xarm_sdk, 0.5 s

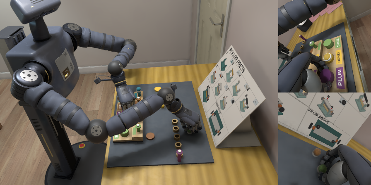R 706 -113 27, 0 0 -100, 100 -8 0, 16, tips 15 30 124, 23 61 125, 6 61 124, -10 40 62, -21 39 56. L 391 -47 51, -1 -1 -100, -58 81 0, 30, tips 13 -24 124, 24 -69 125, 5 -70 125, -10 -42 56, -22 -42 51. Base. Camera 679 -892 848, -19 77 -61, 98 17 -9
right.set_servo_cartesian([706.1, -112.7, 27.3, -180.0, -0.1, 85.6])
right.set_gripper_position(146)
right.move_thumb(14.7, 29.6, 123.5)
right.move_index(23.5, 60.7, 125.1)
right.move_middle(5.6, 61.3, 124.4)
right.move_ring(-9.9, 39.7, 62.1)
right.move_little(-21.0, 39.5, 56.1)
left.set_servo_cartesian([390.7, -46.7, 50.8, -180.0, -0.8, -144.2])
left.set_gripper_position(266)
left.move_thumb(13.4, -24.4, 123.8)
left.move_index(23.9, -68.8, 125.2)
left.move_middle(5.4, -69.9, 124.9)
left.move_ring(-10.1, -42.4, 56.2)
left.move_little(-21.9, -41.6, 51.4)
base.move(0.0, 0.0, 0.0)

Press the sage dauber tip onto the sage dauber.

right.set_servo_cartesian([705.1, -112.4, 32.5, -180.0, -0.1, 85.6])
right.set_gripper_position(20)
right.move_thumb(16.8, 47.4, 118.6)
right.move_index(22.5, 51.6, 122.1)
right.move_middle(5.6, 52.3, 121.4)
right.move_ring(-9.9, 40.7, 58.2)
right.move_little(-21.3, 40.7, 52.7)
left.set_servo_cartesian([390.3, -45.4, 48.6, -180.3, -0.9, -144.1])
left.set_gripper_position(154)
left.move_thumb(13.6, -23.2, 123.9)
left.move_index(23.9, -69.9, 125.1)
left.move_middle(5.4, -70.8, 124.8)
left.move_ring(-10.6, -41.9, 56.7)
left.move_little(-21.5, -41.6, 51.4)
